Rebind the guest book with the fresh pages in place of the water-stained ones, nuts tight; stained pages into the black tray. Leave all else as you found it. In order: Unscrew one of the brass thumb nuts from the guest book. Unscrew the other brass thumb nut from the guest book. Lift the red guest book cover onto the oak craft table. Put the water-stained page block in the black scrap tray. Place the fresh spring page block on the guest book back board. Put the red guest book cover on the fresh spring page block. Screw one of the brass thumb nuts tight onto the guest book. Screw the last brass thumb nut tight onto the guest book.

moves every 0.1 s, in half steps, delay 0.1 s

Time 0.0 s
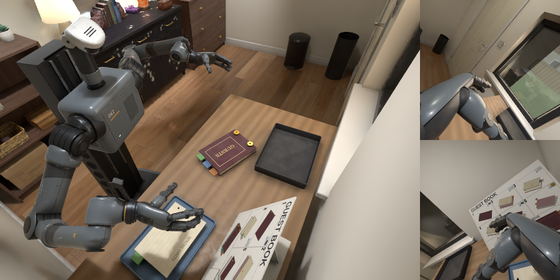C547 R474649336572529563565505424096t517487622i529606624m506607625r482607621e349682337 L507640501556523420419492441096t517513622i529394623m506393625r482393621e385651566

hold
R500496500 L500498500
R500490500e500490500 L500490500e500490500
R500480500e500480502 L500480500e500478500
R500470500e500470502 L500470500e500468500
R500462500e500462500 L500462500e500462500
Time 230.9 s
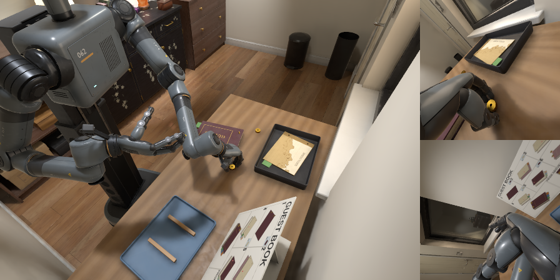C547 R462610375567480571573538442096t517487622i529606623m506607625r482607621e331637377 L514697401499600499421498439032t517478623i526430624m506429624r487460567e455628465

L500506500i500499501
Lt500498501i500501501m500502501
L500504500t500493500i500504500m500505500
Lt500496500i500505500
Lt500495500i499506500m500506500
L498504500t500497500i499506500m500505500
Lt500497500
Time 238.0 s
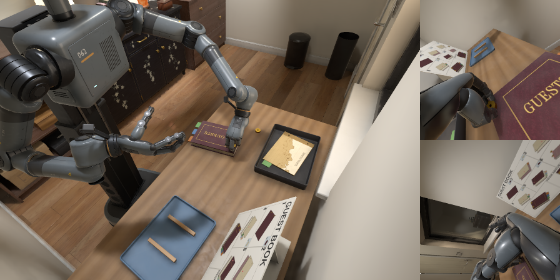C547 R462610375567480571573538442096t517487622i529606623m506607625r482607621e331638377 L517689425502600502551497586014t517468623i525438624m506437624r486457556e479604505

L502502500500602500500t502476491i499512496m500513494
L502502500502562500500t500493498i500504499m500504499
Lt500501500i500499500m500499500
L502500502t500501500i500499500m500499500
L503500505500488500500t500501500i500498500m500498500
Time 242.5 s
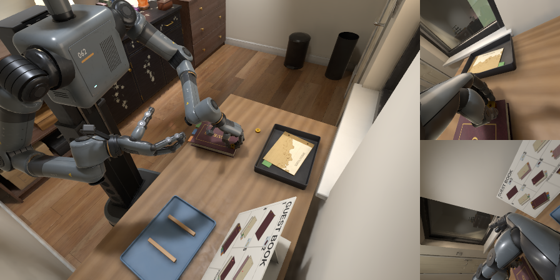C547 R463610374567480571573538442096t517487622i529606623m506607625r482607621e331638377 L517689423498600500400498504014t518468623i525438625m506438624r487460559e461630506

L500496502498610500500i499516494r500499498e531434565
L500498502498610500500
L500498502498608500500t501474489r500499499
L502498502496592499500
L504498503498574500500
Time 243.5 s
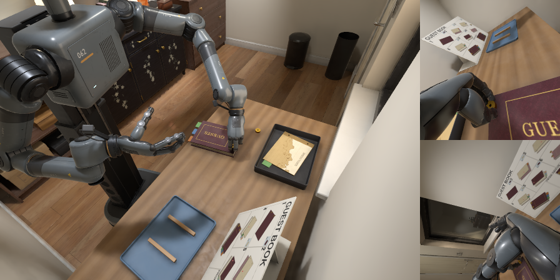C547 R462610374567480571573538442096t517487622i529606623m506607625r482607621e331638377 L517689424501600503508497600014t517468623i525438625m506438624r486457556e478599513

L504498499500586500500
L507500497500602500500
L505500495498608500500
L505500495500600498500t502477491i499514495m500512494
L503500496500562500500t500492498i500505499m500504499
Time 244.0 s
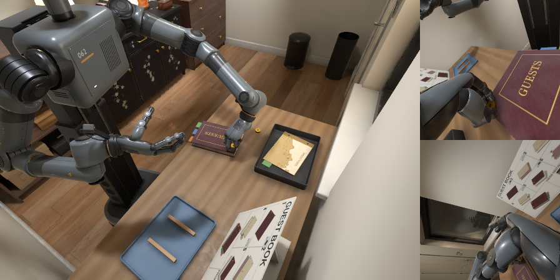C547 R462610375567480571573538442096t517487622i529606623m506607625r482607621e331638377 L518689424502600501580498560014t517468623i525438625m506438624r486457556e479606491

L500500498502524500500t500501500i500499500m500499500
Lt500501500
L500498502502492500500t500501500i500498500m500498500
L500498500500452500500t500501500i500498500m500498500e514496571
L498498500500412500500t500505500i501494500m500494500r500501502
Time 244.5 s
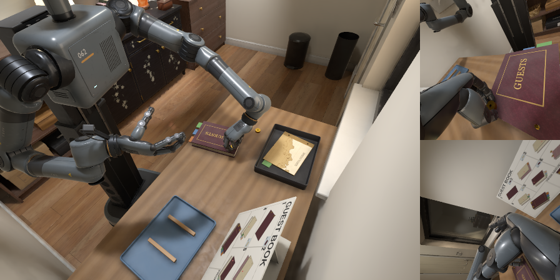C547 R462610374567480571573538442096t517487622i529606623m506607625r482607621e331638377 L518688424502600502587497549019t517471623i525435625m506436625r486457556e477605480

L495498505500392502500t500507500i501492500m500493500r500501505
L495496505499390504500i501495500r500501506
L496496501498404502500t500503500r500501505e495478588
L496498497498422502500r500501505
L499500496498430502500r500501504e493484546
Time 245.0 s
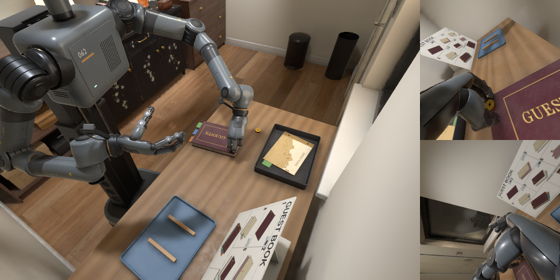C547 R462610375567480571573538442096t517487622i529606623m506607625r482607621e331638377 L518688424501600504515496599033t517478623i526428625m506429625r487459562e478602509

L496500497498432502500r500501504
L494498499498434502500e479524535
L496498497498436500500
L498500498500428500500
L501500496500412500500
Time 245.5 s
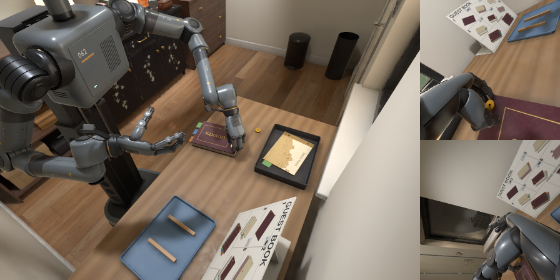C547 R462610375567480571573538442096t517487622i529606623m506607625r482607621e331638377 L517688424498600503455497589033t517478623i526428625m506429625r487460567e474605519

L504500499500398500500
L504498499502390500500e459578462
L504498499502388500500
L504500499502388500500e475556420
L504502499504386501500
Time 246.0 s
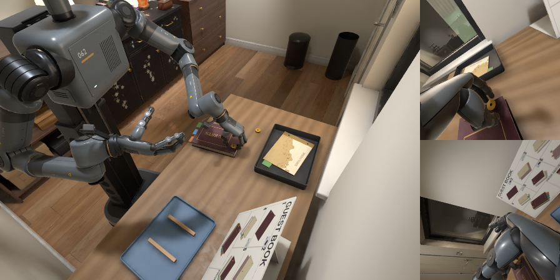C547 R462610375567480571573538442096t517487622i529606623m506607625r482607621e331638377 L517688423496600499401496516033t517478623i526428625m506428625r487460567e463625514

L504500499504386501500e483532392
L502500498504388501500
L504500499504388501500
L500502500504406503500
L496502499504448501500
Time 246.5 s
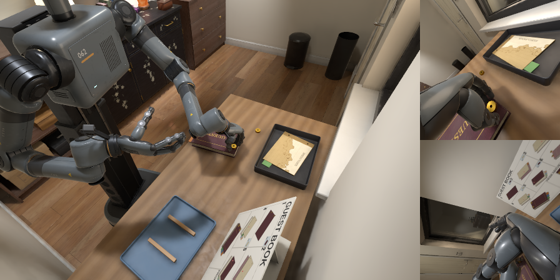C547 R462610374567480571573538442096t517487622i529606623m506607625r482607621e331638377 L518688423498600497435496424033t517478623i526428625m506428625r487460567e458633486

hold
hold
L500498502500500500500
Lt500496501i499506500m500505500
L500500498500498502500t500491501i499511500m500511500
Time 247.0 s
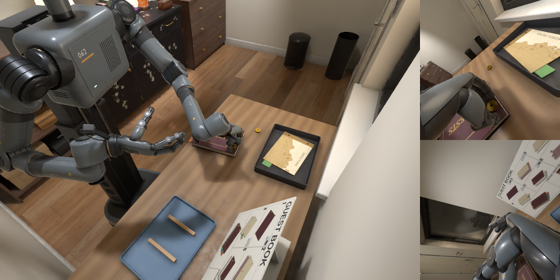C547 R462610375567480571573538442096t517487622i529606623m506607625r482607621e331638377 L517688423499600498446498416033t517478623i526428625m506429625r487460567e456632479

Lt500491500i499509500m500508500
Lt501490497i500506498m500505498r500500499
Lt502478492i499511496m500510495r500500497
Lt505464483i499518492m500517491
L500498500t504466484r500500497
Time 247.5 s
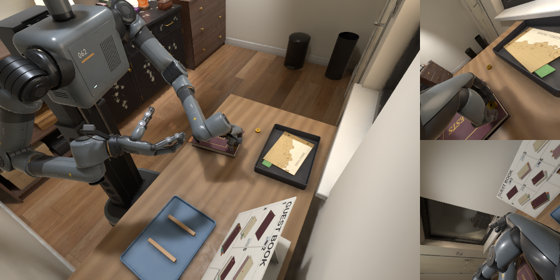C547 R463610374567480571573538442096t517487622i529606623m506607625r482607621e331638377 L518688423498600498447497415015t517469623i525437624m506437624r487460565e456632478

L502498500500502500500t503472488i499516494m500514494r500500497
L502496500500518500500t503471488m500514494r500500497
L500496500498558498500i499517494r500500497e513504565
L498498502498594498500t504470487m500515493r500500497
L495498503500610498500t505467485i499518493m500517492
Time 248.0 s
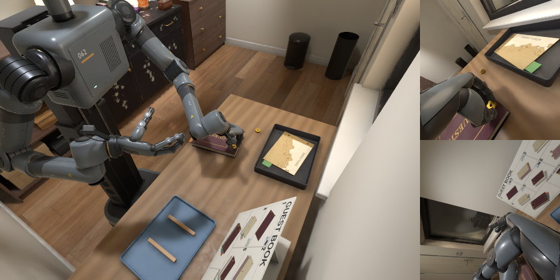C547 R463610374567480571573538443096t517487622i529606623m506607625r482607621e331638377 L518688422498600498425497433014t516468623i525437624m506437624r487460561e457633484

L495496503500612498500t506464482i498520492m500519491r500499497e520478612
L497496504498612498500t506461480i498522491m500520490
L498496502498612500500
L498496502498612500500r500499499e525444580
L498496502496612499500
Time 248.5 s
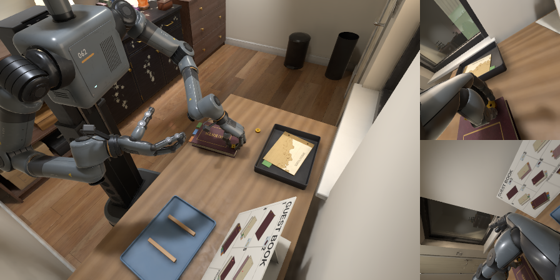C547 R463610374567480571573538442096t517487622i529606623m506607625r482607621e331638377 L518689423497600502405497530013t516467623i525437624m506437624r487459557e462627511

L498498502498612500500t507463481i498521491m500519490r500499499
L500498502498604500500t506465482i498521492m500518491r500499499e550410515
L502498502496586499500
L503498505498570500500t506466483i498520492
L505498505500564500500
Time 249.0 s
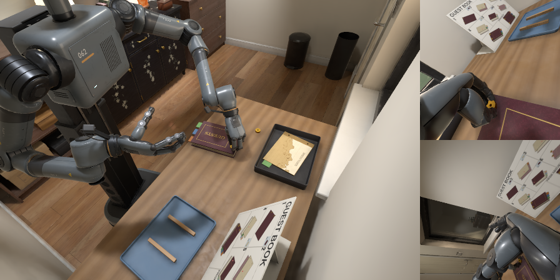C547 R463610374567480571573538442096t517487622i529606623m506607625r482607621e331638377 L517689423499600503465497594013t516467622i525437625m506437624r486457556e473607519

L506498503500564498500t506468485m500517492
L506498501500566498500
L504498499500568500500t505468485i498520492e500530458
L504498499500580500500
L505498497498596500500i498519492
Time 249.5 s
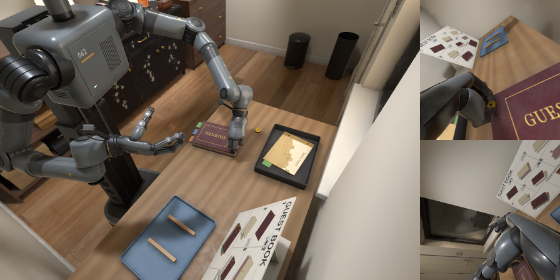C547 R462610375567480571573538442096t517487622i529606623m506607625r482607621e331638377 L518689424502600503526496597013t518467623i525437625m506438624r486457556e478602510

L505500497498604500500t504469485m500516492
L503500496500602500500
L503500496500584498500t502480493i499512496m500510496
L501500496500546500500t500497499i500502499m500502499
L500498498502514500500t500501500i500499500m500499500
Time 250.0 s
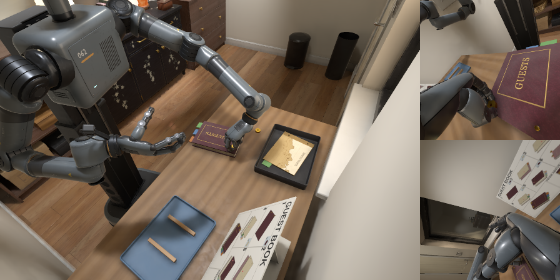C547 R462610374567480571573538442096t517487622i529606623m506607625r482607621e331638377 L519688423503600500589497546014t518468623i525436624m506438624r486457556e478605482

Lt500501500i500499500m500499500
L500498502502484500500t500501500i500498500m500498500
L498498502500444500500t500502500i500498500m500498500e515500589
L498498502500412502500t500508500i501493500m500493500r500501503
L495498503500396502500t499509500i501493500m500494500r500501505
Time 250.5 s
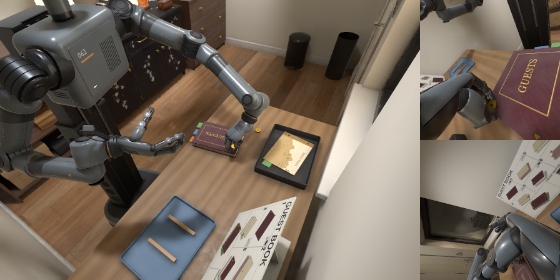C547 R463610374567480571573538442096t517487622i529606623m506607625r482607621e331637377 L519688423503600502575496566021t517471623i525433625m506434624r486457556e478605486

L495498503500394502500t499506500i500496500r500500506e495488617
L496498501498406502500r500501505
L496500499498420502500i500502500r500501505
L496500497498428502500t500499501r500501504
L496500497498432502500r500501503e486506538
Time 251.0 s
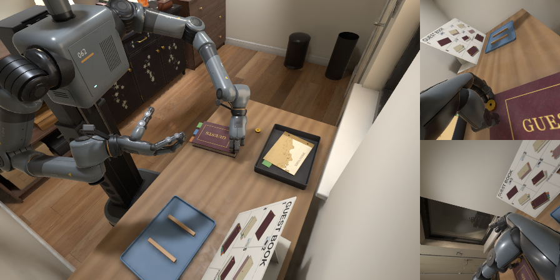C547 R462610374567480571573538443096t517487622i529606623m506607625r482607621e331638377 L519688424500600504500496600033t517478623i526428625m506429625r487459564e478602512

L496498497498434502500
L496500497500432500500
L498500498500422500500
L501500496500406500500
L503498496500394500500
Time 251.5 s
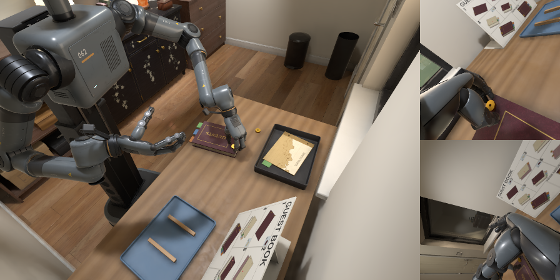C547 R463610375567480571573538442096t517487622i529606623m506607625r482607621e331638377 L518688423497600503437496578032t517477624i526429625m506429625r487460566e471610520

L504500499502390500500
L504502499502388500500e471562433
L504502499502388500500
L502500498504388501500
L502502498504388501500e482526390
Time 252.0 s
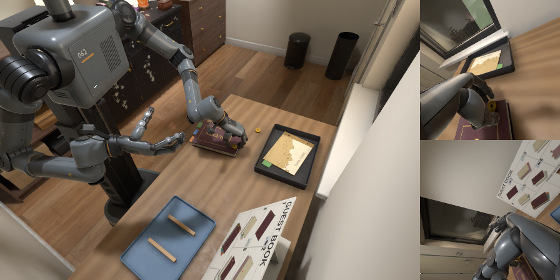C547 R463610374567480571573538442096t517487622i529606623m506607625r482607621e331638377 L518688423496600498401496488032t517477624i526429625m506429625r487460566e462629507

L502502498504388501500
L502502500504388503500
L498502500504418503500
L496502499504462503500
hold
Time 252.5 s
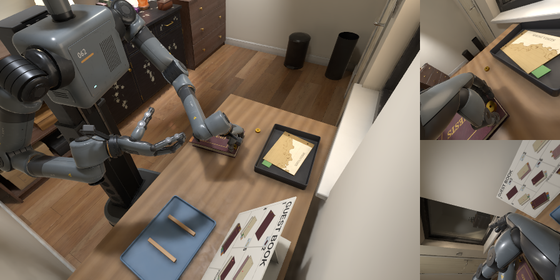C547 R463610374567480571572538442096t517487622i529606623m506607625r482607621e331637377 L519688422498600497446497416032t517477624i526429625m506429625r487460566e457632479

hold
hold
hold
L499500496500500498500t500496500i500503500m500503500
L497500495t500490500i499509500m500509500
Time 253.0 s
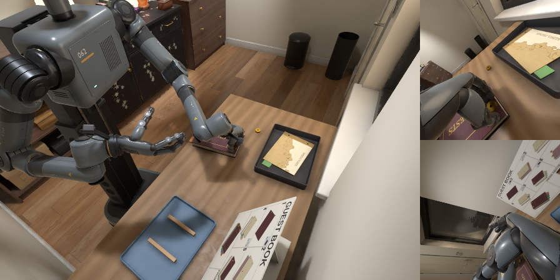C547 R462610374567480571573538442096t517487622i529606623m506607625r482607621e331637377 L518688423498600498447497415032t517477624i526429625m506429625r487460566e457632478

Lt500495499i500503500m500502500
L500500500502500500500t502481495i499509498m500508497r500500498
Lt504469486i499515494m500514493r500500497
Lt504465483i499518493m500517492
Lr500500497
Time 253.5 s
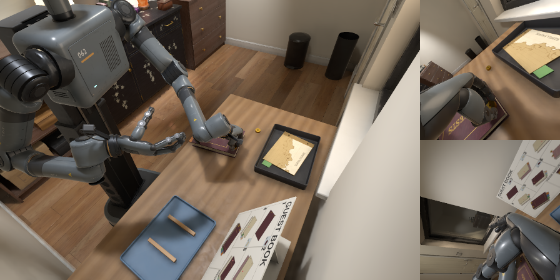C547 R463610374567480571573538442096t517487622i529606623m506607625r482607621e331637377 L518688422499600498447498415014t518466622i525436624m506434624r487460564e457631477

L498500502500508500500i498519493m500519492r500500497
L498504502500546500500t504471485e510506554
L496506501500586500500t505468482i499517493m500520491r500500497
L493506503498608500500i499515494
L495506503498612500500r500499497e518486616
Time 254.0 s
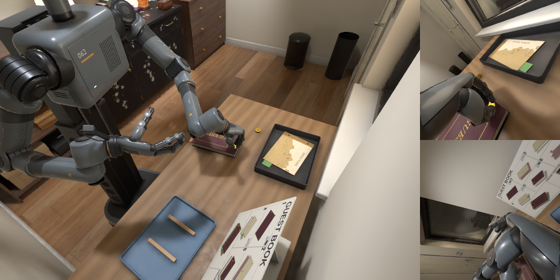C547 R462610374567480571573538443096t517487622i529606623m506607625r482607621e331638377 L519687422498600499417498444006t516461621i525442622m506436624r487460560e459632487

L495506505500612498500
L497506506500612498500t507469482i499513494m500518491r500499498
L497506506500612498500t506470484i499512495m500517492r500499499e524448586
L499506506500612498500t506472486i499511496m500516493r500499499
L501506504500612500500t506473486i499510496m500515493r500499499
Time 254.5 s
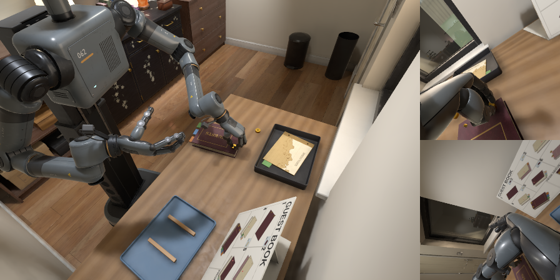C547 R462610375567480571573538442096t517487622i529606623m506607625r482607621e331638377 L518688422498600501410498543006t515461621i525442622m506436624r487458557e464624513

L501508504498608500500t506475487i499509496r500499499
L503508505498590500500t505476488m500514494
L504508503498572498500t505476489i499508497m500513494
L506510503500564498500t505477489
L508510503500564498500i499507497
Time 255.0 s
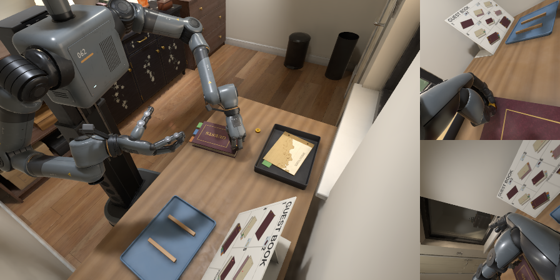C547 R462610375567480571573538442096t517487622i529606623m506607625r482607621e331638377 L518687423499600502471498596006t516462621i524443622m506437624r486457556e475604518

L510510501500564498500
L510508499500566498500
L508510499500570500500t504475488i499509497m500513494e495540451
L506510499500584500500t505473486i499510496m500514493e499536423
L504510499498600498500m500515493e501522393
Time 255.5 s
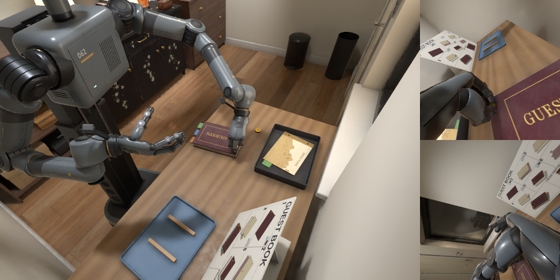C547 R462610375567480571573538442096t517487622i529606623m506607625r482607621e331638377 L519687423501600503532497595006t516462621i525442622m506436624r486457556e479602507

L505510497498596498500e501510379
L507512495500586498500e490502371
L505512495500572498500t504474487m500514494e480500370
L503512496500542500500t503484493i500504498m500508496r500501503e480500414
Lt501503500i501494501m500499499r500503506e489502464
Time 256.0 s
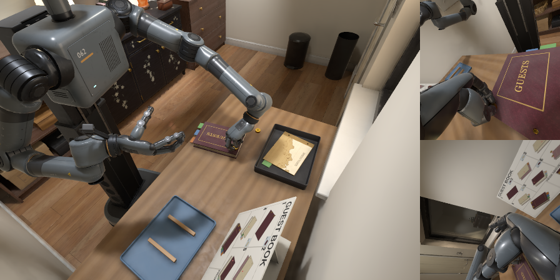C547 R462610375567480571573538442096t517487622i529606623m506607625r482607621e331638377 L519687423502600501589498546006t517462621i525442622m506437624r486457556e477604478

L500510498t500514502i501487502m500493501r500501506
L500510498500492500500t500517503i501486503m500492502r500501506
L500508500500464500500t500519503i501487502m500492502r500500506
L499508504500436500500t499520503i500496500m500497500r500501504
L497502504500418502500t499507501i500501500
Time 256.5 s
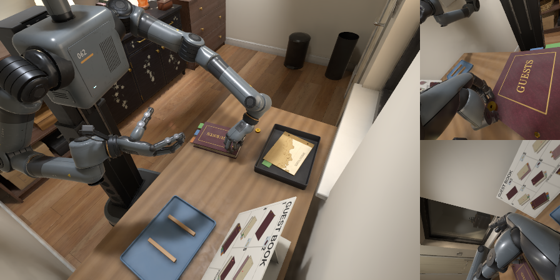C547 R462610374567480571573538442096t517487622i529606623m506607625r482607621e331638377 L519688422502600502581497559033t517478624i526427625m506428625r487460566e477605480

L497498504500402502500t500499500i500502500e498500623
L495496503500398502500t500495500
L494498501498408502500
L496500497498420500500
L496500499498426502500e486496553
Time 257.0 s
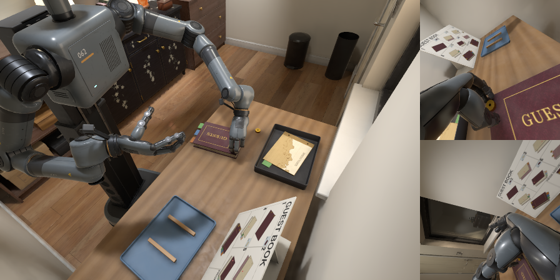C547 R462610374567480571573538443096t517487622i529606623m506607625r482607621e331638377 L519688423500600504503496600033t517478624i526429625m506428624r487460567e477604512

L496498499498430502500
L494500497498430502500
L497500495498428500500
L499500496500414500500
L500498498500400500500
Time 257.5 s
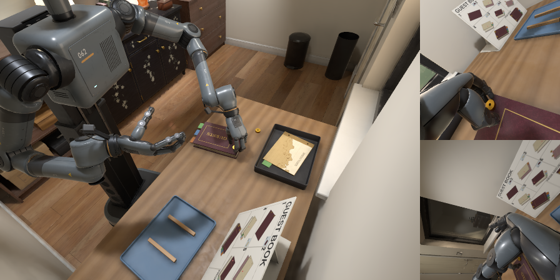C547 R462610375567480571573538442096t517487622i529606623m506607625r482607621e331638377 L519688423498600503446497584033t517478624i526429625m506428624r487460567e472610519

L500498498500392500500
L502500498500390500500
L504502499502388500500e471556423
L505500497502388498500
L503500496502388498500
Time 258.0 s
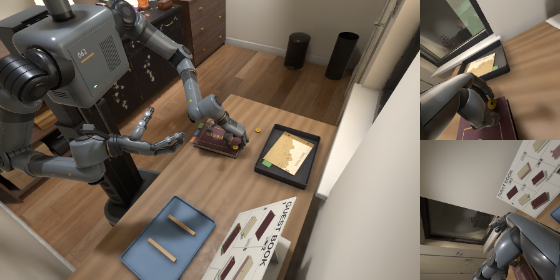C547 R462610375567480571573538442096t517487622i529606623m506607625r482607621e331637377 L519688422497600499400497491033t517478624i526429625m506428624r487460567e459632503

L500500498504388501500e484516387
L502500498504388503500
L502502498502396502500
L498502500502434500500
L498500500502474498500
